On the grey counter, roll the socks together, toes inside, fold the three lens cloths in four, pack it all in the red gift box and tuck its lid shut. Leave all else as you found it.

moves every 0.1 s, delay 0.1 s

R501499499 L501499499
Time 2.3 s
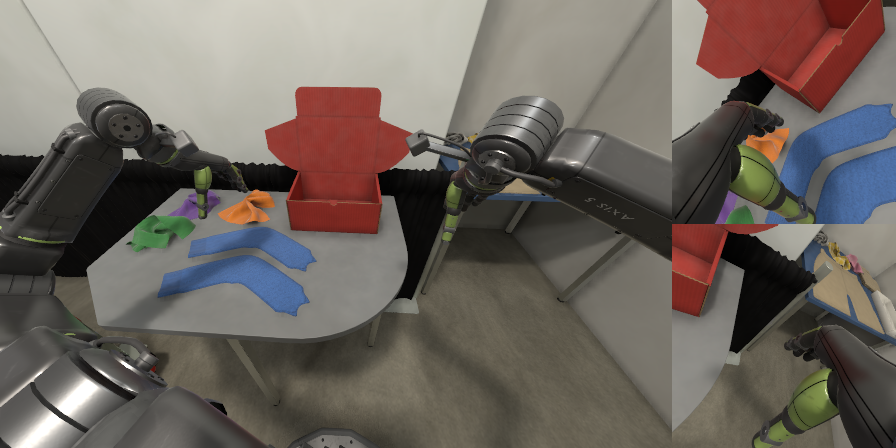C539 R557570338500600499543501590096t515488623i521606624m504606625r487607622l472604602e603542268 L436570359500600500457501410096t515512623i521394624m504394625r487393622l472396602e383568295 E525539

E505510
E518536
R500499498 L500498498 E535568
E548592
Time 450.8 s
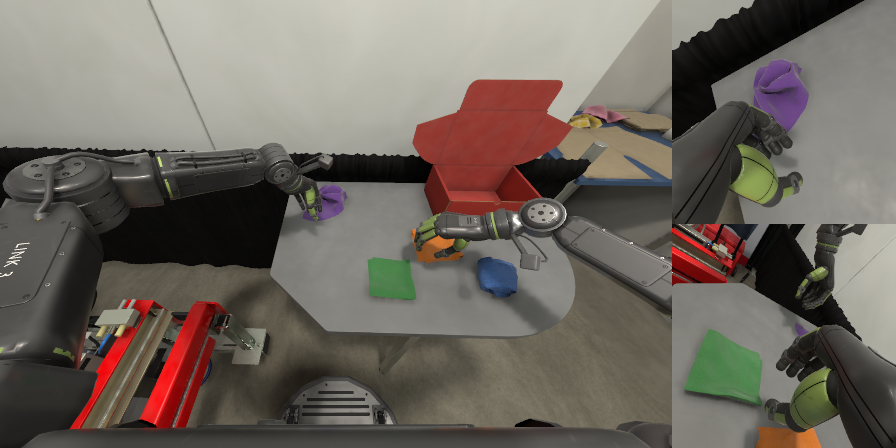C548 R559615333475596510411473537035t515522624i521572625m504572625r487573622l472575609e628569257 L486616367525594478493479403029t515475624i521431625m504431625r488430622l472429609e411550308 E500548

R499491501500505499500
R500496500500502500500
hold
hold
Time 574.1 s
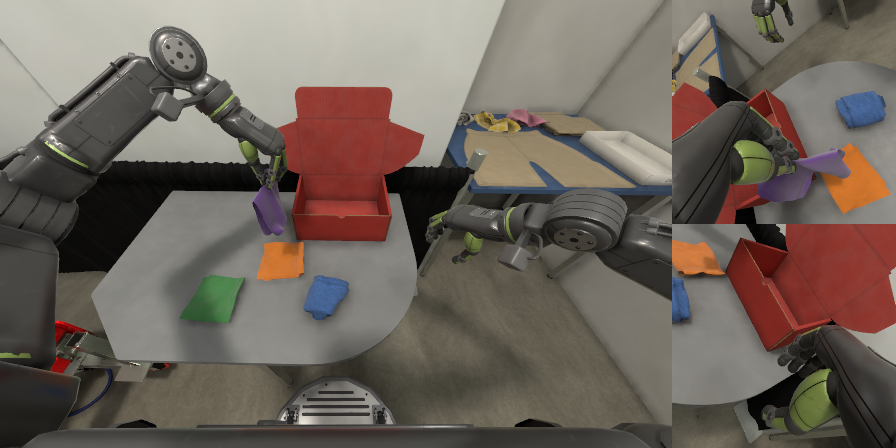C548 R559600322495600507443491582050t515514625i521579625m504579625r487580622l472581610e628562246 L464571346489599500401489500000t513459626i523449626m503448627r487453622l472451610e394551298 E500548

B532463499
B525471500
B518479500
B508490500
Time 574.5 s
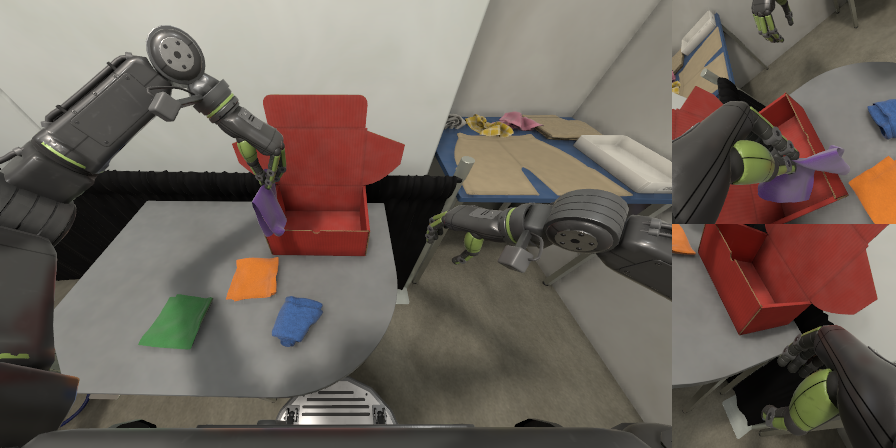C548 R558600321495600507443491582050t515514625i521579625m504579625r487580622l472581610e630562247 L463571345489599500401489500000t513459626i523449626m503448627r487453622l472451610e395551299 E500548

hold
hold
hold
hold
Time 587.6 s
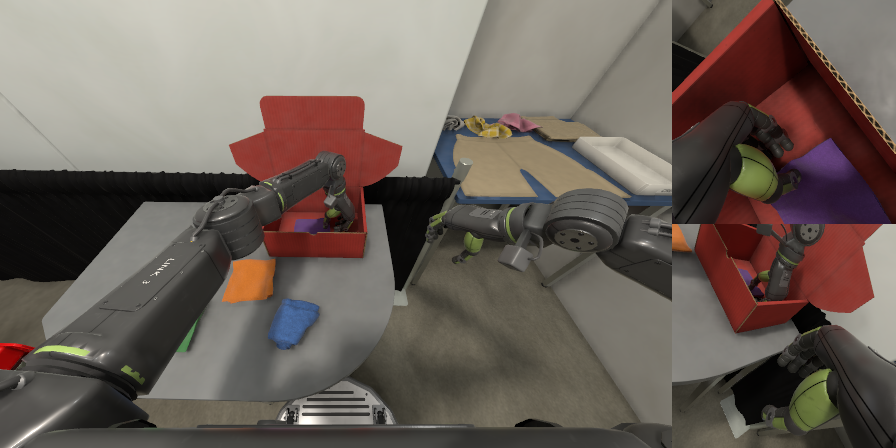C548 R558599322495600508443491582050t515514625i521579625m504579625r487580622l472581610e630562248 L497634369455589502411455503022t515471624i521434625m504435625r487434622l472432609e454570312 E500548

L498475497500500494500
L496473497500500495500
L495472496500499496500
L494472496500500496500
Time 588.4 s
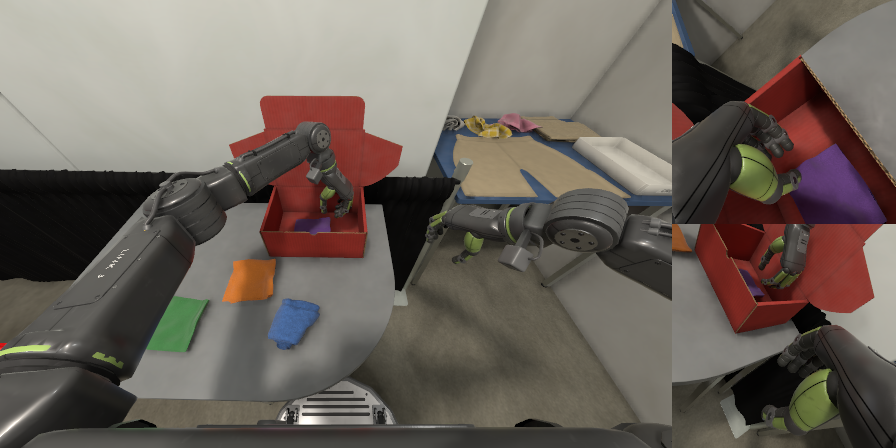C548 R558599322495600508443491582050t515514625i521579625m504579625r487580622l472581610e631562248 L496614367469595502405469503022t515472624i521434625m504435625r487434622l472432609e439563314 E500548

L486479493500499497500t500502500i500498500m500498500r500498500l500498500
L484480492500499496500l500498500e477493497
L482481491500499496500t500502500i500498500m500498500r500498500l500497500
L480481491499498496500l500498500
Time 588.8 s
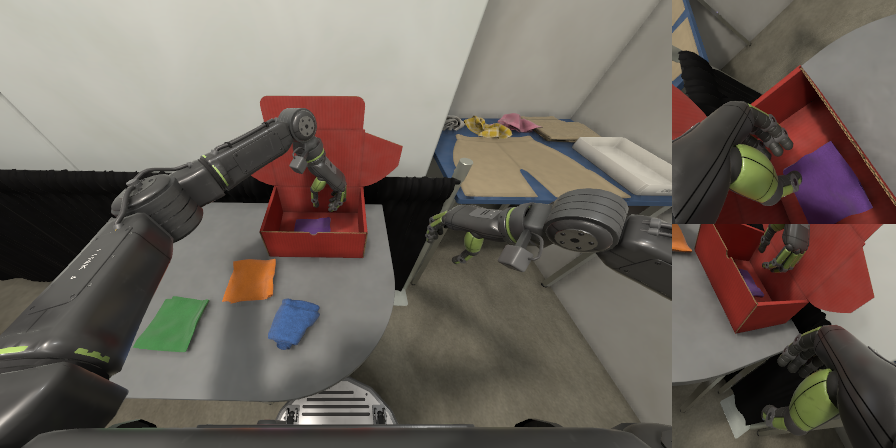C548 R558600322495600508443491582050t515514625i521579625m504579625r487580622l472581610e631562248 L491605365474597502403474502026t515474624i521433625m504433625r487432622l472430609e429561313 E500548

L482484491i500498500r500498500
L486489493500499498500
L491493495
hold
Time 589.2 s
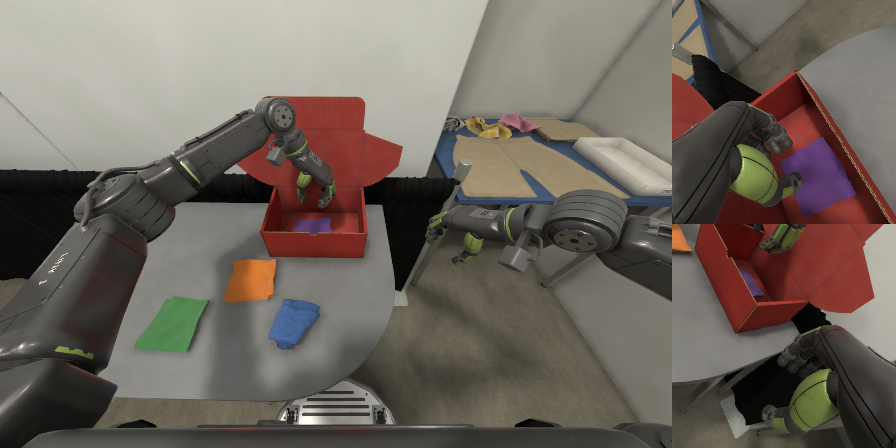C548 R559600322495600508443491582050t515514625i521579625m504579625r487580622l472581610e631562248 L484599361479598501402479500029t515475624i521431625m504431625r487430622l472429609e420560311 E500548

hold
hold
L495499492t500501500l500499500
L490499485500499499500m500499500
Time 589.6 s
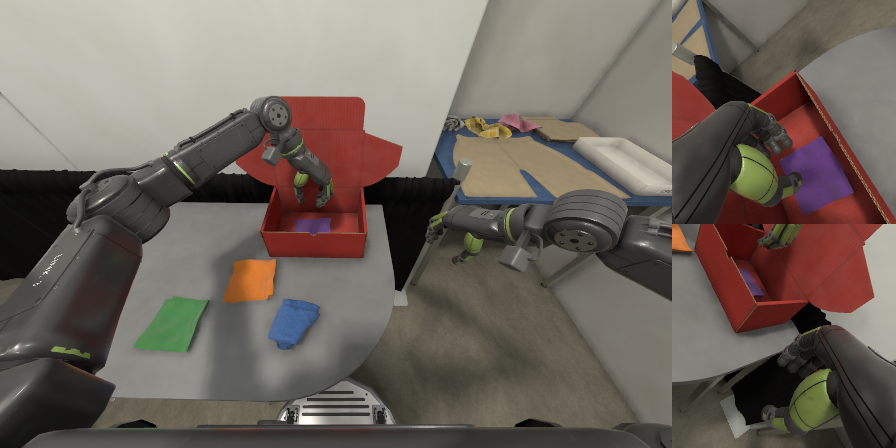C548 R559600322495600508443491582050t515514625i521579625m504579625r487580622l472581610e631562248 L483598361479598501402479500029t515475624i521430625m504431625r487430622l472429609e418560310 E500548

L485499478l500499500
L483499474500499499500t500501500i500499500m500498500r500499500l500499500
L482500473499499498500t500501500m500499500
L481500474499499498500t500502500m500499500l500499500e472502484
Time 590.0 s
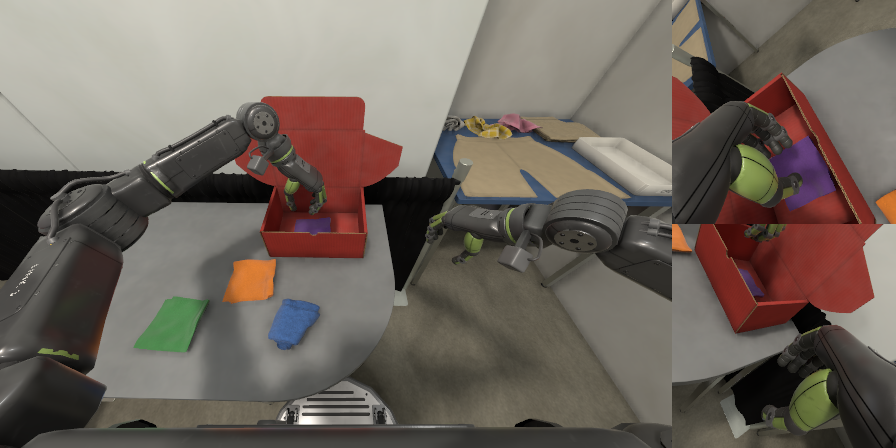C548 R559600322495600508443491582050t515514625i521579625m504579625r487580622l472581610e631562248 L478599353480598501402480499031t515476624i521430625m504430626r487430622l472428609e409562307 E500548

L481500475499498499500i500499500r500499500l500499500
L480501476500498499500m500499500l500499500
L480503476500498498500l500499500
L478506476500498498500i500499500r500499500l500499500
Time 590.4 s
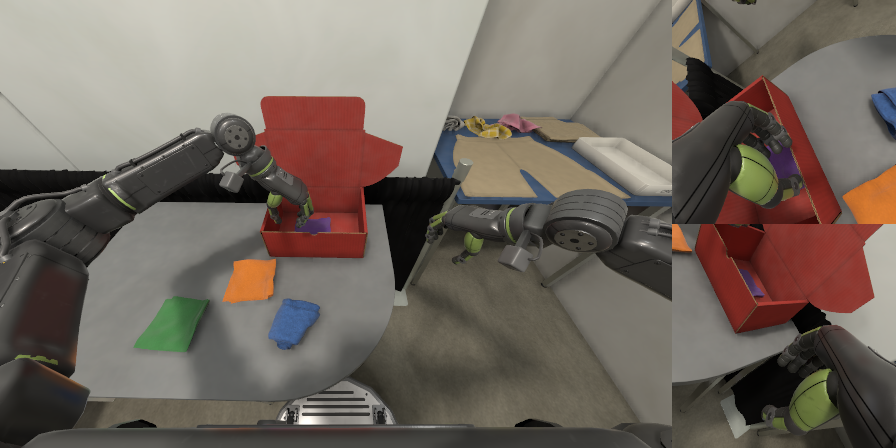C548 R559600322495600508443491582050t515514625i521579625m504579625r487580622l472581610e631562248 L469599341483598500402483496034t515478624i521429625m504429626r487428622l472427609e394564297 E500548

L476511476499497498500
L476515477499497498500t500501500l500499500
L481517482500498498500
L486520487500498499500
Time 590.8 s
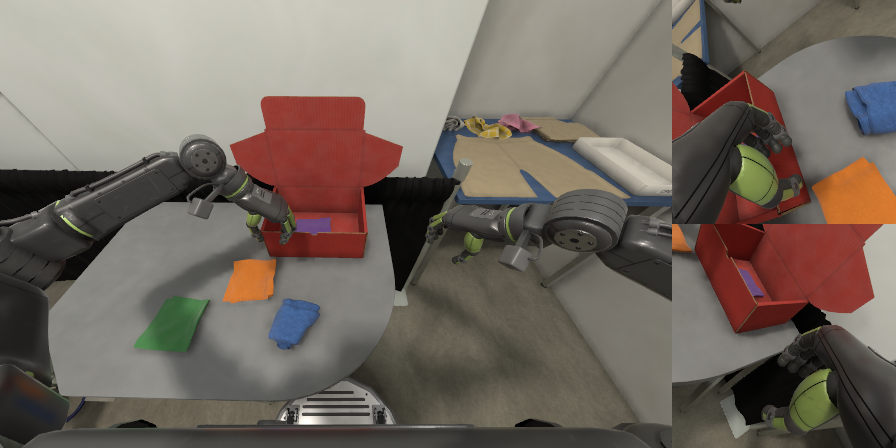C548 R559600322495600508443491582050t515514625i521579625m504579625r487580622l472581610e631562249 L460605332486599499401486492035t515478624i521428625m504428626r487428622l472426609e384566286 E500548

L492523493
L496525498
L498528500
L498531500e500508497
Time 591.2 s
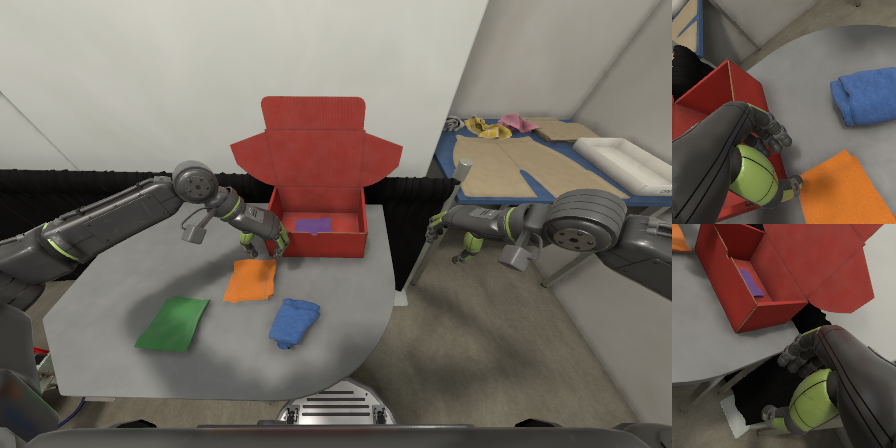C548 R559600322495600508443491582050t515514625i521579625m504579625r487580622l472581610e631562249 L457615330486599498401486491035t515478624i521428625m504428626r487427622l472425609e382571283 E500548

L498532499
L499531499
L500532499
L500530499
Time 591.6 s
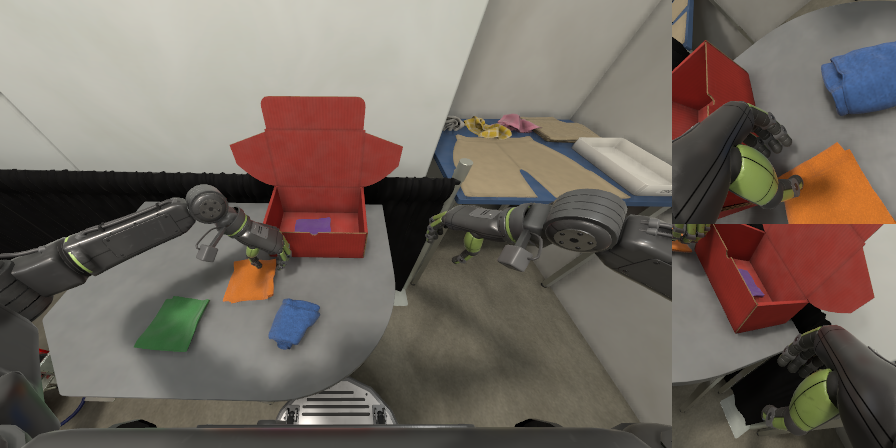C548 R559600322495600508443491582050t515514625i521579625m504579625r487580622l472581610e631562249 L456628330486599498401486491035t515478624i521428625m504428626r487427622l472425609e383574282 E500548

L500522499
L499515499
L499507499
hold
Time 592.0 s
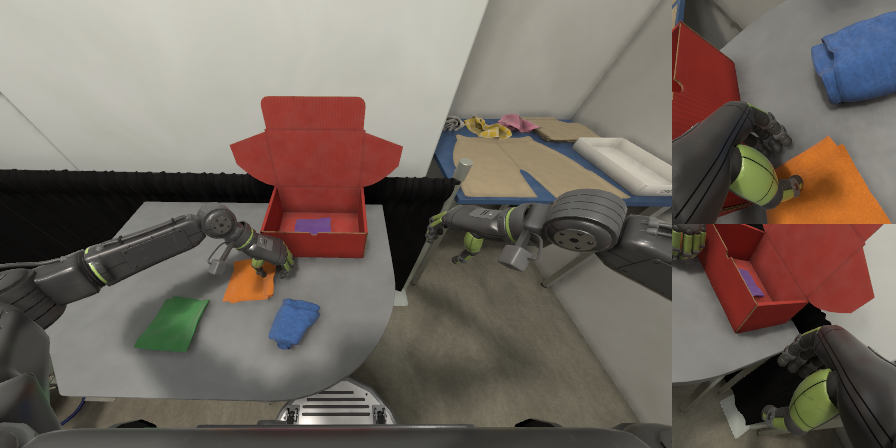C548 R559600322495600508443491582050t515514625i521579625m504579625r487580622l472581610e631562249 L456639330486599498401486491035t515478624i521428625m504428626r487427622l472425609e384578281 E500548

L500499499
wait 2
L499500499
L499501499
L499502499
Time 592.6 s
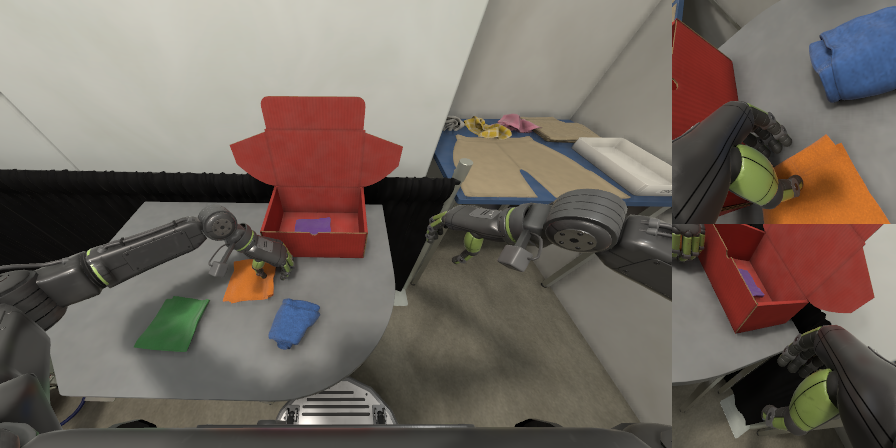C548 R559600322495600508443491582050t515514625i521579625m504579625r487580622l472581610e631562249 L456639330486599498401486491035t515478624i521428625m504428626r487427622l472425609e384578281 E500548

hold
L500501499
L500501499
L499502499m500499500
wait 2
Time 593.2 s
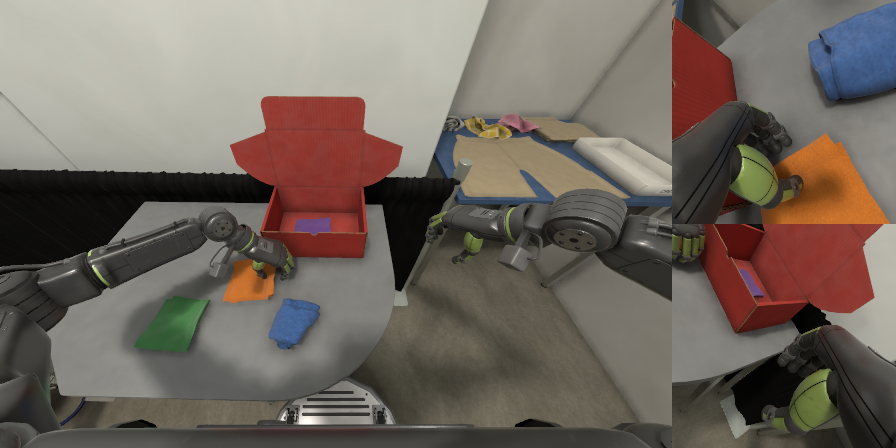C548 R559600322495600508443491582050t515514625i521579625m504579625r487580622l472581610e631562249 L456640330487599498401487491035t515478624i521429625m504429625r487427622l472425609e384579281 E500548

Li500498501m500498500
hold
Lm499498500
hold
Lm500501500
hold
L499502499500500499500i499497500
L498501499501500497500
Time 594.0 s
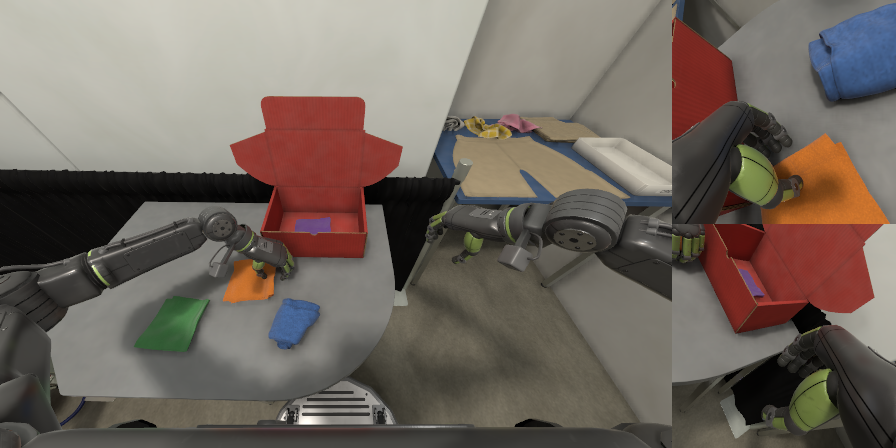C548 R559600322495600508443491582050t515514625i521579625m504579625r487580622l472581610e631562249 L456640330487599498401487491035t515478624i521429625m504428625r487427622l472425609e384579281 E500548

L498501499501500497500
L498501500501500497500i500496501
hold
L499500499500500499500
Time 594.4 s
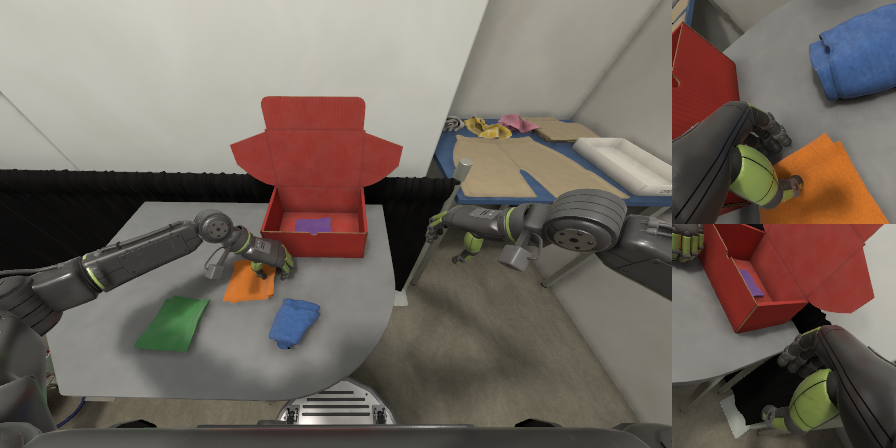C548 R559600322495600508443491582050t515514625i521579625m504579625r487580622l472581610e631562249 L456640330492600499401492491035t515478624i521428625m504428625r487427622l472425609e383579279 E500548

L500501499
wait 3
L500501499500500501500t501498500i500501500r500506500l500506500
L499501499t501491499i500505499m500502500
L498501499500500502500t501486497i500508498m500503499
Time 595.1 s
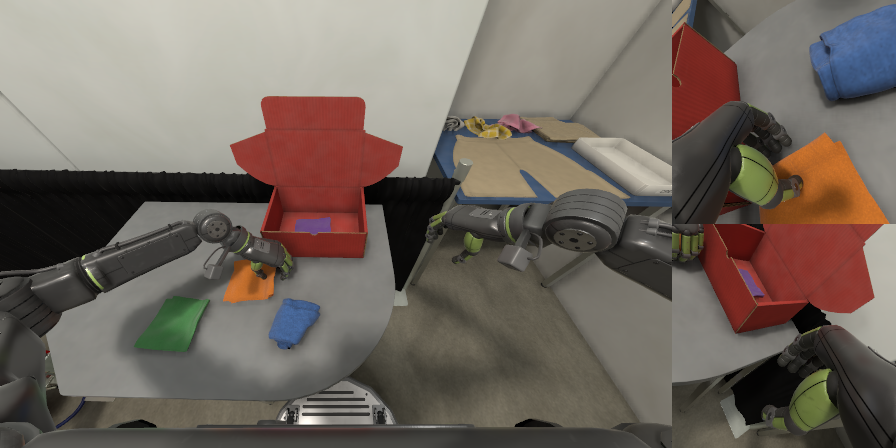C548 R559600322495600508443491582050t515514625i521579625m504579625r487580622l472581610e631562249 L456640330492600499401492491035t515478624i521428626m504428625r487430622l472428609e383579279 E500548

L497501499t501482496i500511498m500505499l500502500
L497500499500500502500t501489497i500507499m500504499r500502500l500502500
L497499499500500502500t501491498i500506499m500505500r500503500l500503500
L497499499500500502500t501493498i500505499m500505500r500504500l500504500
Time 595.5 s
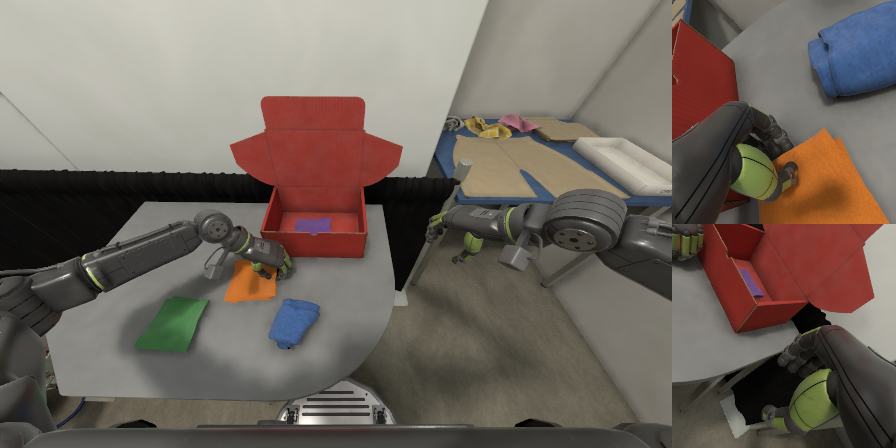C548 R559600322495600508443491582050t515514625i521579625m504579625r487580622l472581610e631562249 L455641330490600499401490491011t516462621i521438624m504433624r487434622l472432609e383579279 E500548

L498500499500500502500i500505499r500504500l501504500
L498500499500500502500t500495498i500505499m500504499r500504500l501504500
L498500499t500496499m500503500r500503500l500503500
L497500499500500502500t500495499i500504499m500503500r500503500l500503500
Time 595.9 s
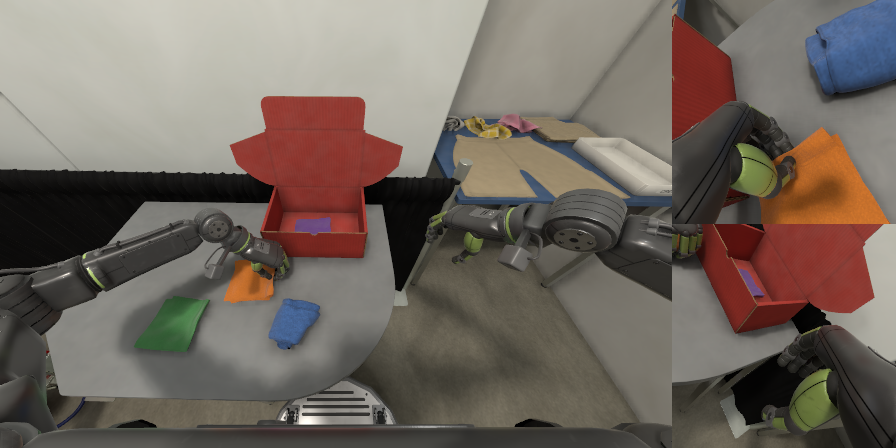C548 R559600322495600508443491582050t515514625i521579625m504579625r487580622l472581610e631562249 L454641330487599498401487491002t517457620i521442623m504438624r487438622l473436609e383579280 E500548

L497500499i500505499
L497500498500500502500t500494499i500506499m500503500r500502500l500502500
Lt500494498r500502500l500502500
L498501499500500501500t500493497i499507498m500503499r500503500l500502500
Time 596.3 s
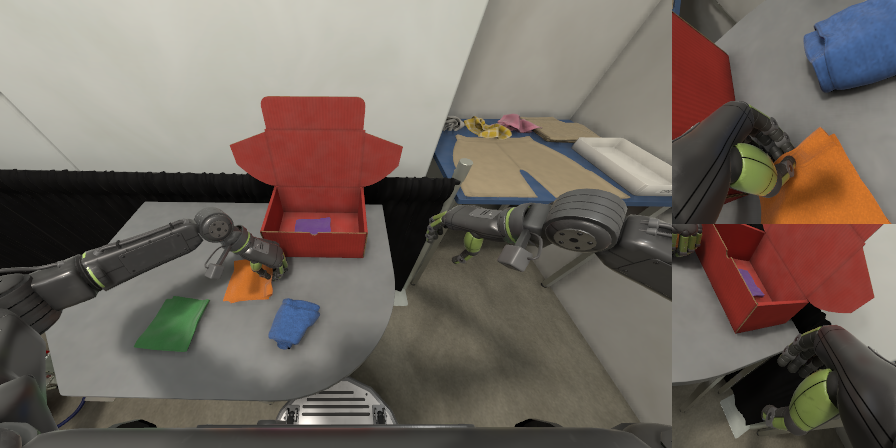C548 R559600322495600508443491582050t515514625i521579625m504579625r487580622l472581610e631562249 L453641330485599499402485491001t517456620i521442624m504440624r487441622l472439609e383578280 E500548

L498501499t500492497i499508498m500504499l500503500
hold
hold
Lt501490496i500508497m500503499r500502500l500501500
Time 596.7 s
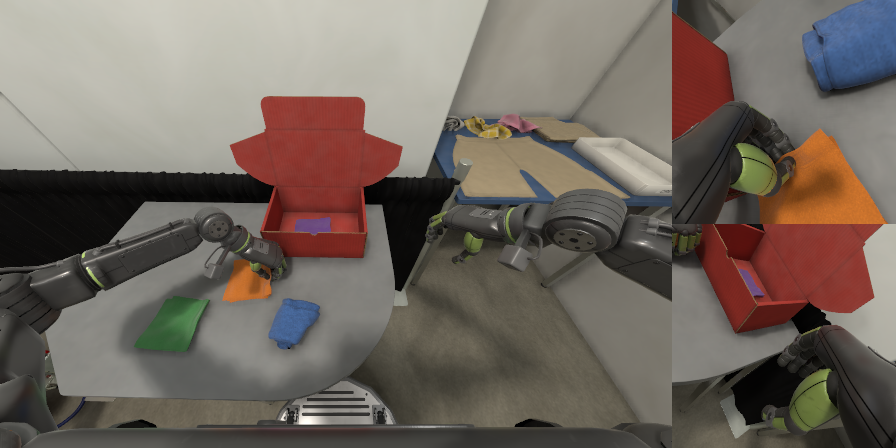C548 R559600322495600508443491582050t515514625i521579625m504579625r487580622l472581610e631562249 L453641330484599499402484491000t516457621i521443624m504443624r487444622l472443609e383578280 E500548

Ll500501500
Li500509497
L499501499
hold
Ll500501500
Lm500503499
L499498499
L498493498
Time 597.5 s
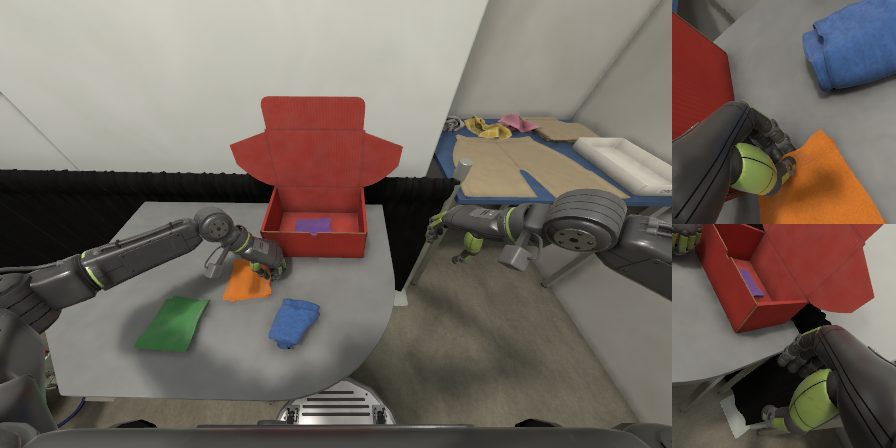C548 R559600322495600508443491582050t515514625i521579625m504579625r487580622l472581610e631562249 L453641330484599498402484491000t516457621i521443625m504444624r487446622l472445609e383578280 E500548

L497487499t501489496r500501500
L497481499i499509497
L496478498500501500500
L494478497l500501500
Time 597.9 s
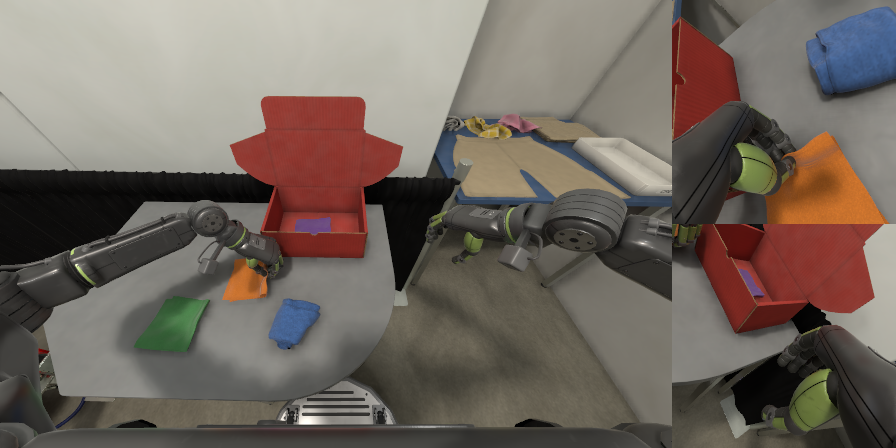C548 R559600322495600508443491582050t515514625i521579625m504579625r487580622l472581610e631562249 L452635329484599499402484491000t516456621i521443625m504445623r487447622l472445609e382576279 E500548

L493479497t501489496i499510497m500502500r500501500
L492478498500501499500
L491479498
L490479497500502499500t501487495i499511496m500503499r500501500l500501500
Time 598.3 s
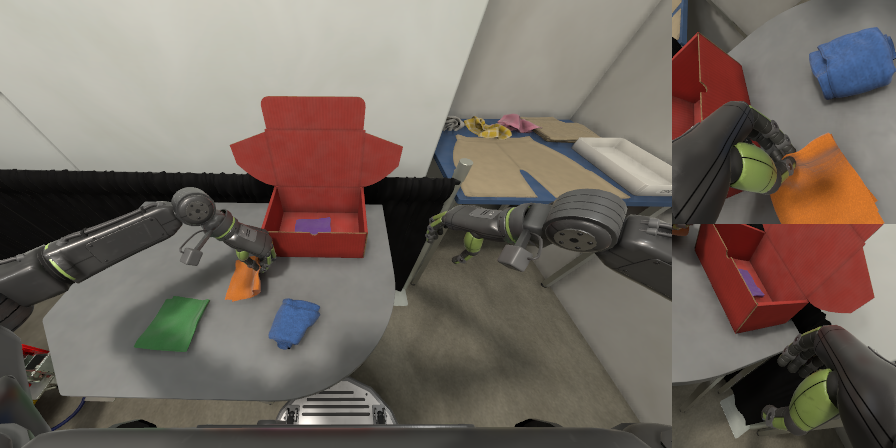C548 R559600322495600508443491582050t515514625i521579625m504579625r487580622l472581610e631562249 L448625329485599499401485493000t516456622i521443625m504446624r487447622l472446609e379572277 E500548

L491479497
L493479498500502499500r500501500
L494478499l501501500
L494478499499501499500
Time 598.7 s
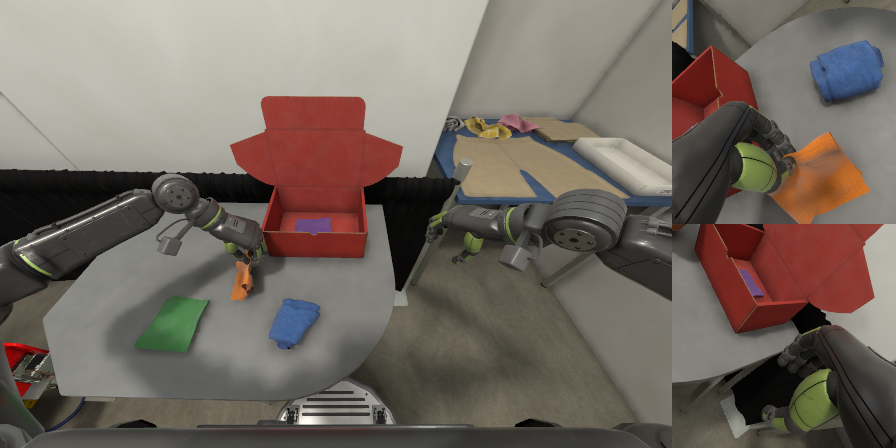C548 R559600322495600508443491582050t515514625i521579625m504579625r487580622l472581610e631562249 L445617328486599499401486495000t516456622i521443625m504446624r487448622l472446609e377569276 E500548

L495478499499502499500
L495478499500502499500i500512496
L496477499500502499500
L497477499500502498500r500501500
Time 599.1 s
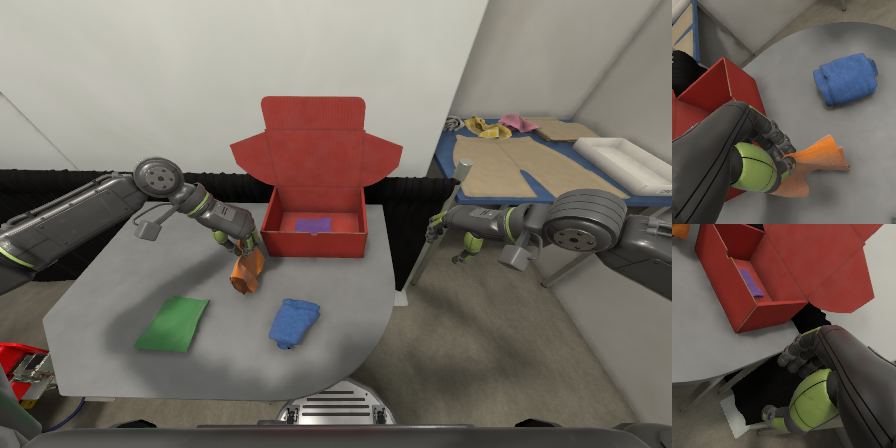C548 R559600322495600508443491582050t515514625i521579625m504579625r487580622l472581610e631562249 L443608328487599499401487497000t516456622i521443626m504447624r487449622l473447609e376566275 E500548

L497480499
L498486499500501499500t501486494
L499490500
hold
